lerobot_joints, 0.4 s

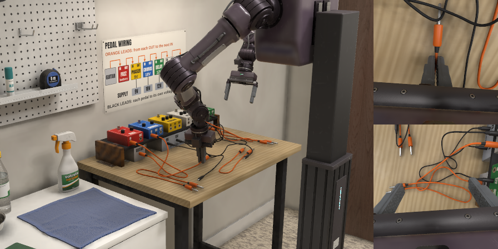R joints 37 56 -46 83 -82 2 2, 441 -271 185, -10 46 -88, 98 21 0, 110. L joints 38 37 -84 89 -47 -31 46, 361 93 22, 5 -20 -98, -97 -25 0, 3. Torso joints 914. Base. Camera -833 1639 741, 61 -74 -28, -77 -64 1
{"right_j1.pos": 37.1, "right_j2.pos": 55.8, "right_j3.pos": -46.0, "right_j4.pos": 82.8, "right_j5.pos": -81.8, "right_j6.pos": 1.8, "right_j7.pos": 2.1, "right_grip.pos": 100, "left_j1.pos": 37.6, "left_j2.pos": 37.2, "left_j3.pos": -83.9, "left_j4.pos": 89.3, "left_j5.pos": -46.6, "left_j6.pos": -31.0, "left_j7.pos": 46.1, "left_grip.pos": 3, "t1.pos": 914.3, "forward.pos": 0.0, "left.pos": 0.0, "turn_left.pos": 0.0}

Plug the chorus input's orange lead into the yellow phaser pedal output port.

{"right_j1.pos": 37.1, "right_j2.pos": 55.7, "right_j3.pos": -46.0, "right_j4.pos": 82.7, "right_j5.pos": -81.8, "right_j6.pos": 1.9, "right_j7.pos": 2.0, "right_grip.pos": 100, "left_j1.pos": 37.4, "left_j2.pos": 46.6, "left_j3.pos": -84.7, "left_j4.pos": 92.6, "left_j5.pos": -44.7, "left_j6.pos": -25.7, "left_j7.pos": 37.1, "left_grip.pos": 0, "t1.pos": 914.3, "forward.pos": 0.0, "left.pos": 0.0, "turn_left.pos": 0.0}
